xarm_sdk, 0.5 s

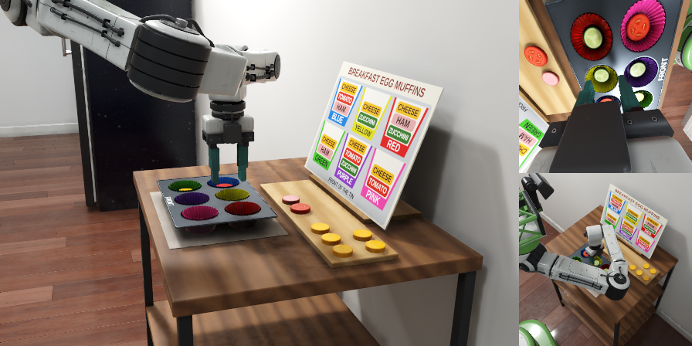R 652 67 82, 0 0 -100, -96 -28 0, 46. Base. Camera 699 -1043 442, 1 95 -31, 100 -1 0
arm.set_servo_cartesian([652.0, 66.7, 81.9, 179.8, 0.0, -74.0])
arm.set_gripper_position(414)
base.move(0.0, 0.0, 0.0)

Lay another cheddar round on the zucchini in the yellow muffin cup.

arm.set_servo_cartesian([753.8, -6.0, 81.2, 179.9, 0.0, -74.0])
arm.set_gripper_position(419)
base.move(0.1, 0.1, 0.0)
